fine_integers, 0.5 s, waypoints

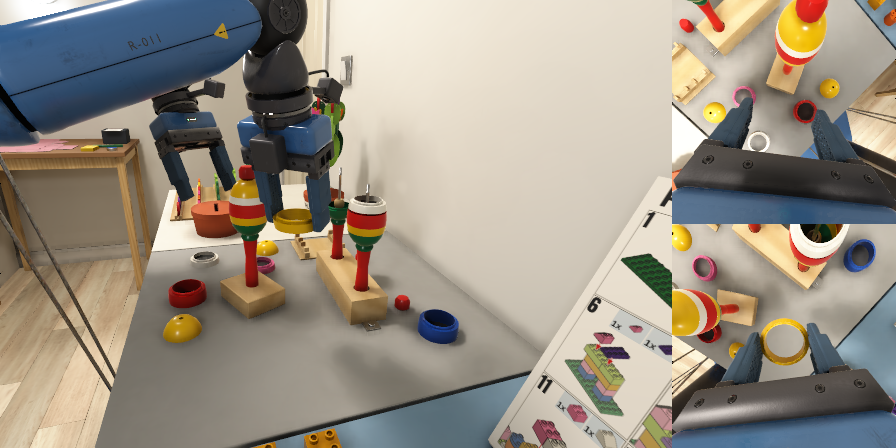R 446 -97 189, 17 19 -97, 73 -68 0, 57. L 340 105 177, 28 -38 -88, -80 -59 0, 76. Base. Camera 347 -535 339, 31 89 -34, 95 -31 4
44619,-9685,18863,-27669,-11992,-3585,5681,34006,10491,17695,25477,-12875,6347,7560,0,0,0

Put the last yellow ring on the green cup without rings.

55711,6505,23374,-27654,-11988,-3590,4696,29531,5507,4793,25459,-12861,6377,7560,3,0,0
